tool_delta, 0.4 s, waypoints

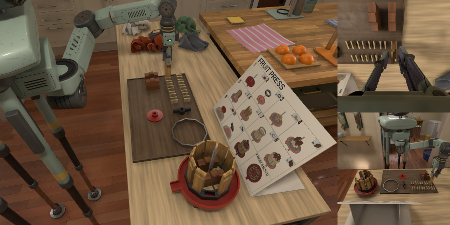R -3 573 925, 0 100 0, -17 0 99, 26. Base. Camera 702, 0 71 70, 100 0 0

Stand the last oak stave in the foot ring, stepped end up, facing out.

R500500516500500500500 B500500500
